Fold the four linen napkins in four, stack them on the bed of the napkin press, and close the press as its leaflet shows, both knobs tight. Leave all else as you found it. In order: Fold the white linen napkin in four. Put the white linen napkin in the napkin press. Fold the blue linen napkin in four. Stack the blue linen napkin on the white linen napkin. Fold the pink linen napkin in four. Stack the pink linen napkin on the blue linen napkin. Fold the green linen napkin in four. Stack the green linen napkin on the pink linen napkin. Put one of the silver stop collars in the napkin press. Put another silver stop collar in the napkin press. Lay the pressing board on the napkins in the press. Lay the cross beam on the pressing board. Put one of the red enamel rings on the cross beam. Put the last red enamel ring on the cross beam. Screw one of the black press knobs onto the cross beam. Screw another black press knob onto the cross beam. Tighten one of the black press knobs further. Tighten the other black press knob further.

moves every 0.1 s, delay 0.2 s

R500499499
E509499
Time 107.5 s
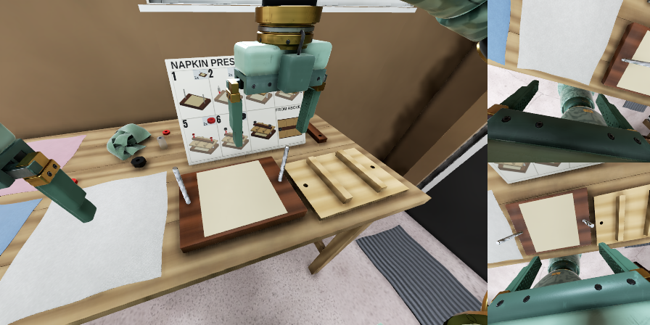C542 R509537311500600500594500535110e580499308 L435546273500600501594500534110e380499226 E480542

L500499499 E533497
E566493
E598490
E620488
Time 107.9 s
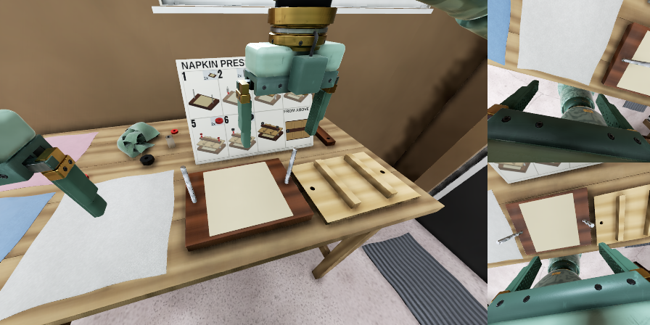C542 R515537309500600500596500527110e586499302 L438546278500600501596500527110e380499235 E485542

E629487
E623487
E602489
E568493
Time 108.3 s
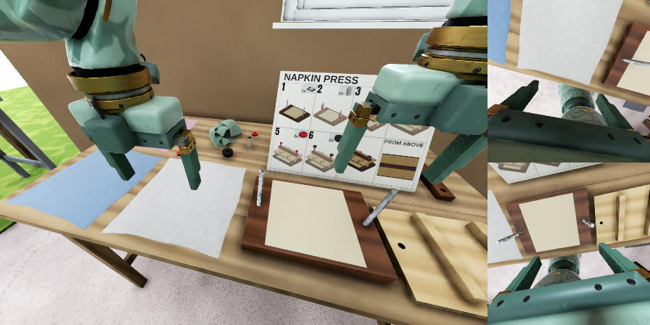C538 R556539286500600500595500470110e611500241 L474547302500600501595500470110e402500298 E518539

L500500499
hold
hold
hold
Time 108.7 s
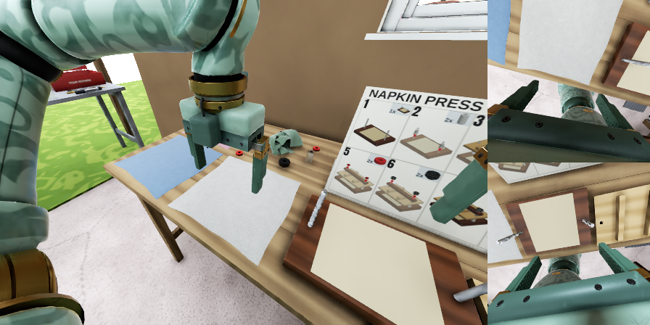C537 R567539272500600500586500449110e611500215 L491547305501600501586500449110e420500318 E531537

hold
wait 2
B499503500
B497510500
B494519500
